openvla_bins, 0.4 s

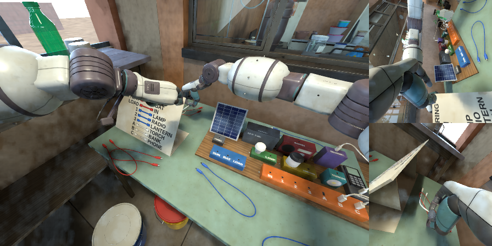R 29 -102 766, -1 74 67, -72 -48 51, 0, tips 24 49 134, 28 65 136, 9 56 79. L -50 -75 494, 15 5 99, -99 4 15, 11, tips 22 -36 153, 24 -81 155, 9 -54 92. Base. Camera 575, 0 -75 -66

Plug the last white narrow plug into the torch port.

109 70 111 126 129 127 0 128 128 128 128 128 128 128 128 128 128 128 128 128 128 128 25 128 128 128 128 128 128 128 128 128 128 128 128
